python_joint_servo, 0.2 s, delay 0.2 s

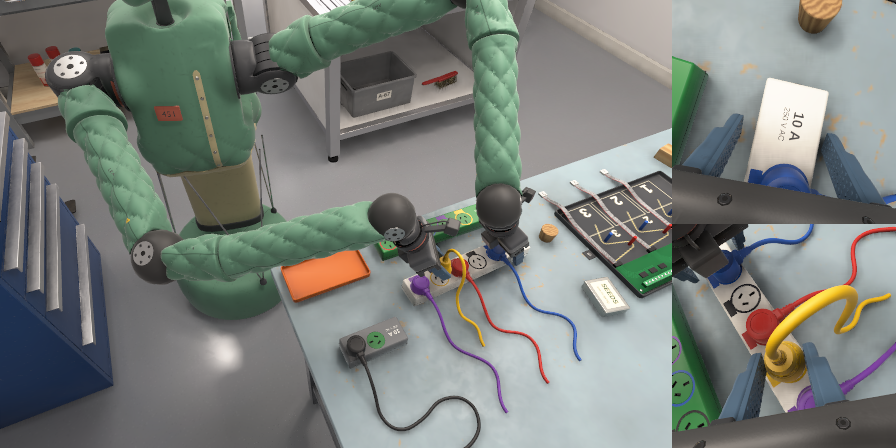R joints 74 -15 -67 72 -115 73 -1, 718 522 83, 10 59 -80, 99 -16 0, 36. L joints -29 124 3 102 -86 71 -52, 667 713 29, -10 42 -90, 97 23 0, 76. Torso joints 481. Camera 1179 189 844, -63 14 -77, 22 98 0
right.servo_j([1.290, -0.265, -1.161, 1.254, -1.999, 1.273, -0.024])
right.gripper.move(0.036)
left.servo_j([-0.508, 2.172, 0.054, 1.773, -1.509, 1.238, -0.912])
left.gripper.move(0.076)
torso.move(0.481)

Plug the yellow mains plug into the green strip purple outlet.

right.servo_j([1.331, -0.306, -1.139, 1.289, -2.013, 1.326, 0.072])
right.gripper.move(0.000)
left.servo_j([-0.426, 2.175, 0.090, 1.751, -1.406, 1.306, -0.990])
